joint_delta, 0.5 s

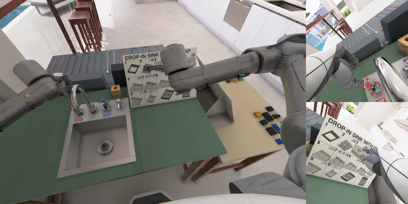R joints 72 59 -80 134 39 -93 108, 591 -169 1077, 8 -2 -100, 96 -27 8, 39, tips 30 105 101, 29 155 104, 5 165 110, -19 156 106. L joints 40 55 -43 109 36 -76 59, 689 303 1004, 1 0 -100, -100 -8 -1, 40, tips 14 -23 134, 25 -79 135, 7 -78 135, -11 -79 131. Torso joints 806. Base. Head -12 50. Camera 133 -16 1500, 63 -13 -77, -21 -98 0

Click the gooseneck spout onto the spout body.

R433659516505519618437499t500500500i500499501m500500500r500500500 L500499500498502501497499t500500500r500501500 B500500500 E499499
